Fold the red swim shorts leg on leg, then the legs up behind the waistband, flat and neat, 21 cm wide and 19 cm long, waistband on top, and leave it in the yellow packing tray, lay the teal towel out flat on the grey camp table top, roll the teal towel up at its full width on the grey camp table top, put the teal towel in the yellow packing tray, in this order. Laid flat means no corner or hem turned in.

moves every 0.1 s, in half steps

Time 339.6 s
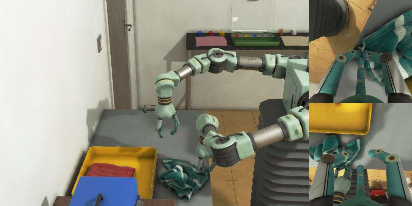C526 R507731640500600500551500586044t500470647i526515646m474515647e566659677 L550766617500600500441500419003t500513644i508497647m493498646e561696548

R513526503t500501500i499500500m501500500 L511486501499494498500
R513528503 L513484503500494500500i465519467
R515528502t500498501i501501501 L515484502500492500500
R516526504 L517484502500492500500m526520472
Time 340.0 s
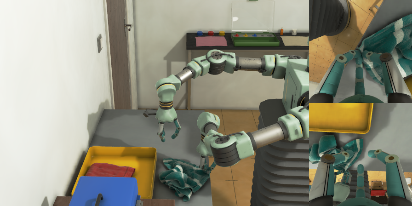C526 R508736641500600500551500586042t500471647i525515646m475515647e566662679 L552764617500600500444500417001t500513644i507497647m500495644e560695548

R516526504500498500500 L517486502499492498500
R518526504 L519488503500494500500
R519526501500496500500 L522490504500492500500
R519524501500496500500 L526492503500492500500
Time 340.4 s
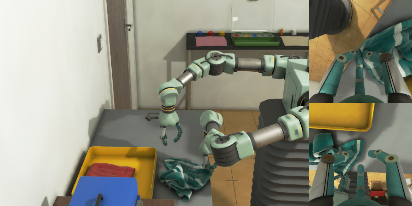C526 R511741641500600500550500587043t500471647i525515647m475515647e566664682 L555763617500600500448500414001t500513644i508498647m499495644e560695548

R519522503500494500500 L530492502500492500500
R521522502 L532492502500492500500
R521520502500496500500 L534494503500492500500
R523520500500496500500 L536494503500492500500
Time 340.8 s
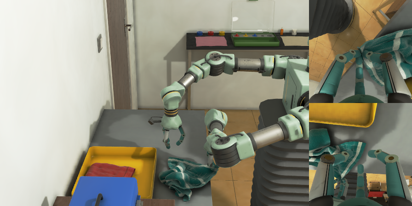C526 R513745641500600500548500588043t500471647i525515647m475515647e566666684 L560762617500600500452500412001t500513644i508498647m499495644e561696548

R523520502501494502500 L540494504500492500500
R525520501 L540494504500492500500
R523518502500496500500 L540494504498492499500
R523514500500496500500 L538496504500492500500
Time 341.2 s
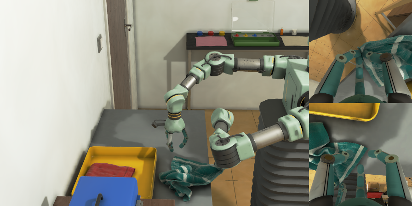C526 R517750641500600500545500589043t500471647i525515647m475515647e566667687 L567761618501600500457500410001t500513644i508498647m499495644e561697548

R519510501 L532498504500494500500
R515506500 L525498501500496500500
hold
hold
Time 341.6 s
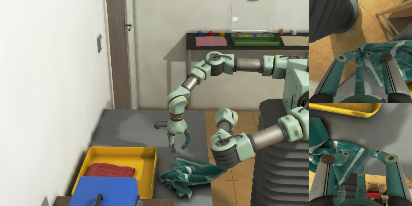C526 R519751641500600500544500590043t500471647i525515647m475515647e566667688 L571761618501600500459500409001t500513644i508498647m499495644e561698549

L504498501
R502498501
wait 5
R509500502
R514504507
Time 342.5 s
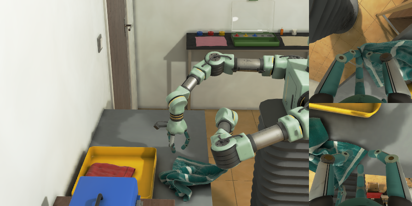C526 R519751641500600500544500590043t500471647i525515647m475515647e566667688 L571761618501600500459500409001t500513644i508498647m499495644e561699549

R522512511500502500500
R526520514
R528528513500504500500
R526532512498506501500
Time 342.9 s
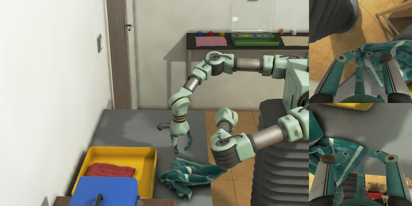C526 R523755643500600500545500589043t500471647i525515647m475515647e567668692 L571761618501600500459500409001t500513644i508498647m499495644e561699549

R523534508
R519536507500504500500
R512536505
R509536502
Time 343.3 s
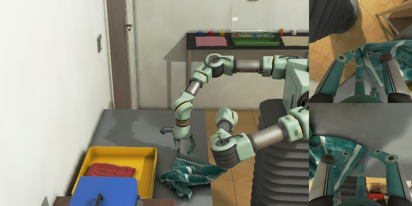C526 R526761644500600500548500588043t500471647i525515647m475515647e567672694 L571761618501600500459500409001t500513644i508498647m499495644e561699549

R506528500
R504520501
R504510501
hold
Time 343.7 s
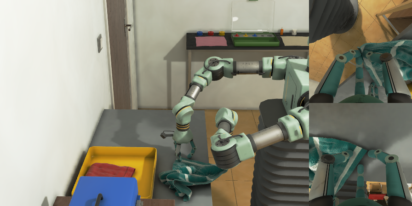C526 R527766644500600500548500588043t500471647i525515647m475515647e567676693 L571761618501600500459500409001t500513644i508498647m499495644e561699549

hold
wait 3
R500496500
hold
hold
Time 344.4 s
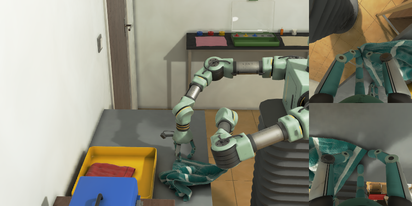C526 R526766644500600500548500588043t500471647i525515647m475515647e567676693 L571761618501600500459500409001t500513644i508498647m499495644e561699549

hold
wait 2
R502502501
R502504501
R502506501
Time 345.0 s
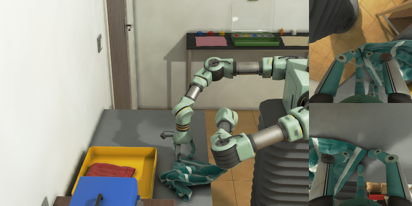C526 R526767644500600500548500588043t500471647i525515647m475515647e567676693 L571761618501600500459500409001t500513644i508498647m499495644e561699549

R502506499
R504506499
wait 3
Rt500498501
hold
hold
Rt500503501i496497500m505497500
